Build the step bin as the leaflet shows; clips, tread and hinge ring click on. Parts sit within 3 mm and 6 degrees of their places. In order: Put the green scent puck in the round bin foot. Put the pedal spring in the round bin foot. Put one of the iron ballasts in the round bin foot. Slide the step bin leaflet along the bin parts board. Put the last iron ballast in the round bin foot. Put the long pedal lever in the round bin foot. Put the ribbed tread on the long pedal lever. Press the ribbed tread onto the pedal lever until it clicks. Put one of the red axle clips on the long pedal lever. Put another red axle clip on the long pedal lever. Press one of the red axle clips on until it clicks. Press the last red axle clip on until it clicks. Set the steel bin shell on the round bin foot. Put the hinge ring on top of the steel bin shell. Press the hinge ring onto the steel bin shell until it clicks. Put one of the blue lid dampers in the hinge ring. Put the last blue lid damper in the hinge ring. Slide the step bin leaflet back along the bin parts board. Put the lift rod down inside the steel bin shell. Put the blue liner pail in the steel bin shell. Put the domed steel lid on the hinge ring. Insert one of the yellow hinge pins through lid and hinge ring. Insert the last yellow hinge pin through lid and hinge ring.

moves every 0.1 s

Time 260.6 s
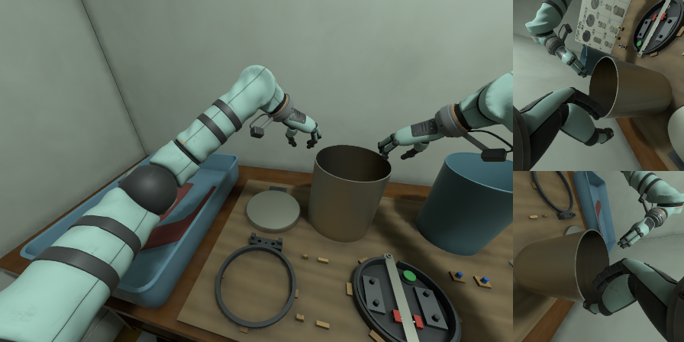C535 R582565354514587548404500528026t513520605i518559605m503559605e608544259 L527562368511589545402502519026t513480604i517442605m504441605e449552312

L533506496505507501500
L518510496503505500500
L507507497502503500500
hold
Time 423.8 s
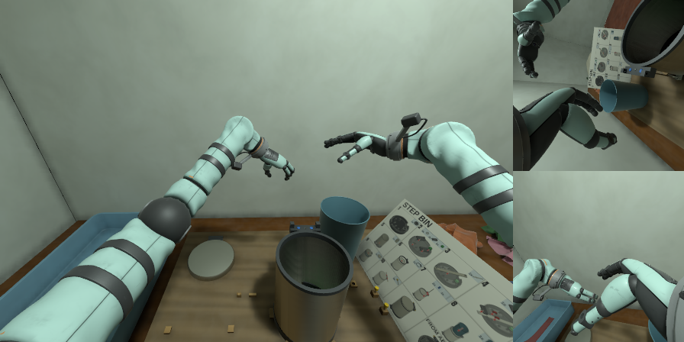C526 R548544366408539503500491600081t513490603i518585605m504590606e600562275 L516575391514586548404500527043t513489605i517433605m504432605e455561320

hold
hold
B500498501
B502492504
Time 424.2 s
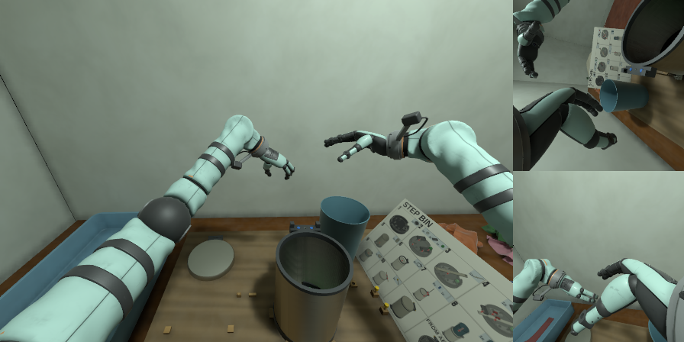C527 R548544365408539503500491600081t513490603i518585605m504590606e601562275 L516574391514586549404500527043t513489605i517433605m504432605e455561320

B505482508
B508472513
B510463517
R507499498500500501500 B512455520
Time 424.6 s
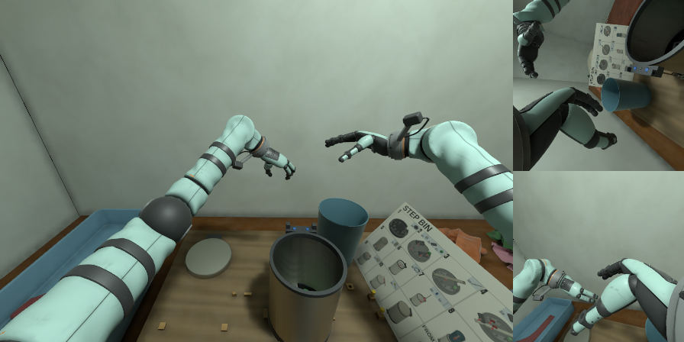C527 R549543366408539503500491600081t513490603i518585605m504590606e603562275 L517574391514586548404500528043t513489605i517433605m504432605e458561320

L503498498500500500500 B514448523
B515443526
B517439528
B518438529
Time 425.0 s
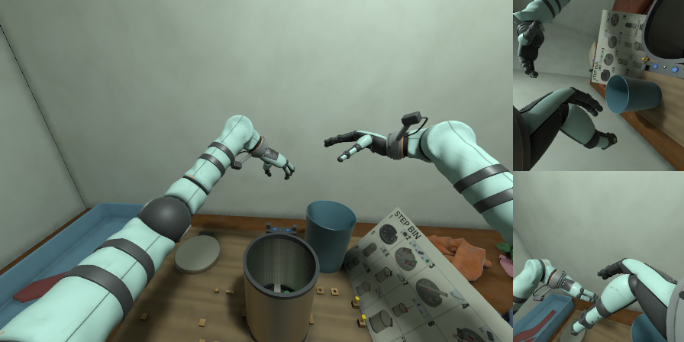C526 R548543366408539503500491600081t513490603i518585605m504590606e601562276 L516574391514586548404500527043t513489605i517433605m504432605e455561320

B518437529
B517438529
B516441527
L498497497 B515445525
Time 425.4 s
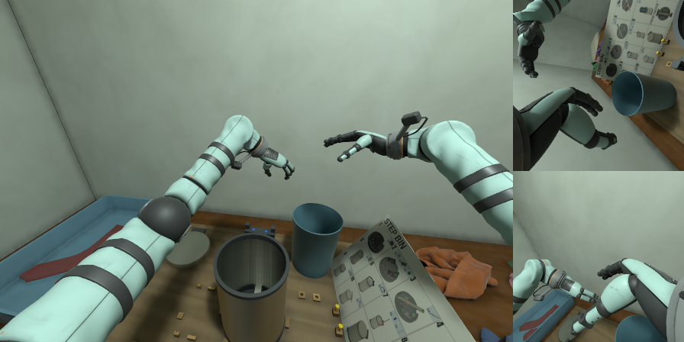C527 R548544365408539503500491600081t513490603i518585605m504590606e600562275 L516575391514586548404500527043t513489605i517433605m504432605e454561320

B513451522
B511458519
B509466516
R495498499 B507475512
